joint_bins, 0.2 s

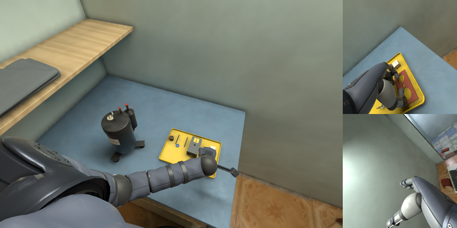R joints 31 120 19 130 -105 68 -15, 428 -342 1634, 94 33 -6, 31 -93 -20, 96, tips 15 -12 123, 21 106 124, 4 106 125, -13 107 122, -28 104 102. L joints 12 8 -44 83 -18 -66 61, 491 60 838, 0 0 -100, -98 -19 0, 16, tips 17 -25 106, 18 -69 108, 6 -43 74, -10 -40 66, -21 -39 59. Torso joints 891. Base. Head 31 50. Camera 116 40 1599, 55 33 -76, 51 -86 0

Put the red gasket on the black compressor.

128 129 129 128 128 128 128 255 128 128 128 128 128 128 128 128 128 128 128 128 128 128 128 128 127 128 122 126 133 131 43 128 128 128 128 128 128 128 128 128 128 128 128 128 128 128 128 128 128 128 128 128
